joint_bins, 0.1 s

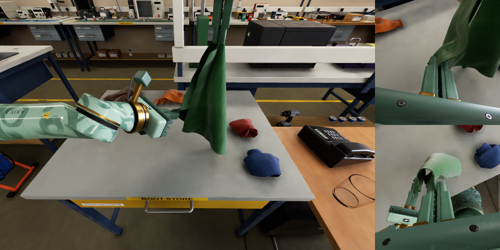R joints 143 14 -93 73 159 -128 123, 527 -64 1205, 24 -4 -97, -28 -96 -3, 2. L joints 102 45 -90 132 54 -63 72, 527 41 1002, 67 -56 -49, -69 -71 -15, 2. Torso joints 230. Base. Head 0 43. Camera 197 0 1269, 73 0 -68, 0 -100 0

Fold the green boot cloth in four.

125 129 131 129 125 124 118 1 135 129 126 125 141 129 116 0 128 128 128 128 128 128
